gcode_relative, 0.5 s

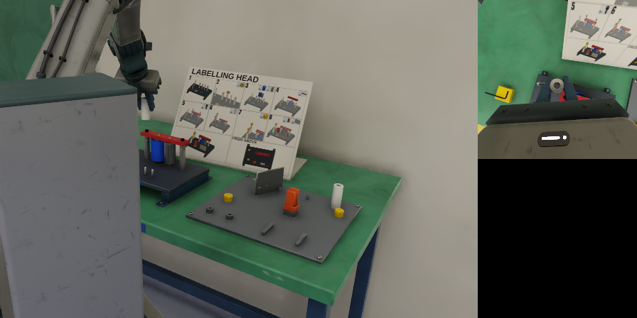R 539 -446 180, 36 -41 -84, -75 -67 0, 23. Base. Camera -563 118 497, 72 -60 -36, -62 -78 5

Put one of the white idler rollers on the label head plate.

G91 G1 X44.3 Y25.0 Z-13.5 A-0.1 B-0.1 C3.3 S0.0
